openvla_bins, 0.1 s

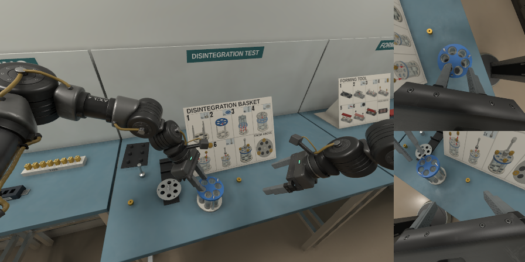R 248 152 532, -52 44 73, 54 -50 68, 110. L 16 172 547, 51 76 40, -27 58 -77, 37. Base. Camera 584, 0 -80 -59

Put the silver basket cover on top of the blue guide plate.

128 128 128 128 128 128 255 120 124 129 128 113 117 94 128 128 128
